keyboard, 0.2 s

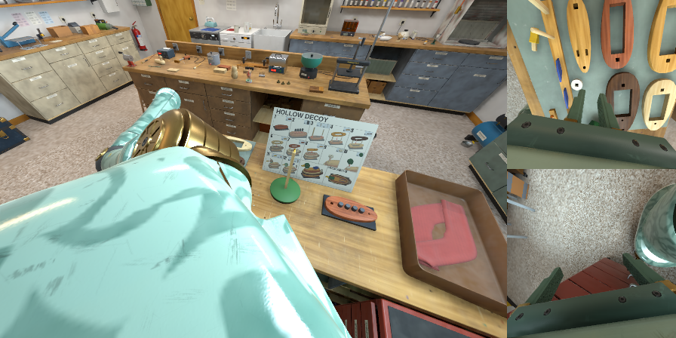R 105 750 -403, -25 89 -38, -25 31 92, 110. L -302 494 570, 0 100 0, 59 0 81, 24. Base. Head 69 48. Camera 1484, 0 75 66, 100 0 0

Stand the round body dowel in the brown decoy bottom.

L> a53 f5 s18 q10
